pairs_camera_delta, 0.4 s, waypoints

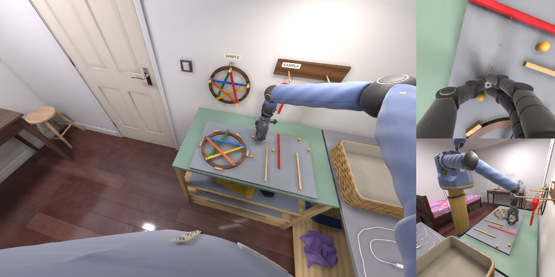R 349 -13 1093, 1 63 78, 0 78 -63, 1, tips 0 -12 177, 15 10 178, -15 12 178. Base. Camera 887, 0 -62 -78

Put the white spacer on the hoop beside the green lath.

position x=+0 y=-2 z=-3 grip=-1 thumb thumb_x=+0 thumb_y=+5 thumb_z=-2 index index_x=+0 index_y=-2 index_z=-1 middle middle_x=+0 middle_y=-3 middle_z=-1
